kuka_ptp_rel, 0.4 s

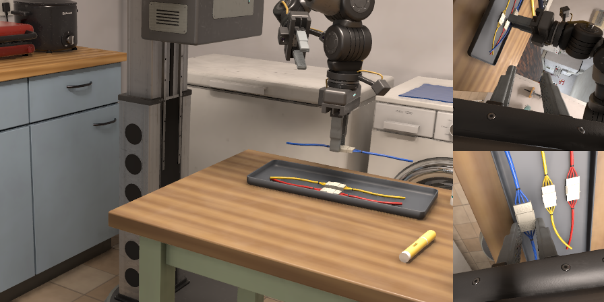R joints 100 33 -119 88 -67 9 140, 569 -305 85, -1 0 -100, 7 -100 0, 21. L joints 106 -4 -121 129 -8 -66 -142, 410 -154 233, 53 -76 -38, 22 -31 93, 36. Torso joints 778. Camera 1032 -1566 442, -48 83 -28, 86 51 4

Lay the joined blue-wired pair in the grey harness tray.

R: PTP_REL {A1 -0.78, A2 -0.07, A3 -0.09, A4 -0.53, A5 0.48, A6 -0.39, A7 -0.36}
R: GRIP(0.0)
L: PTP_REL {A1 -0.02, A2 0.02, A3 -0.01, A4 -0.08, A5 0.03, A6 0.10, A7 -0.04}
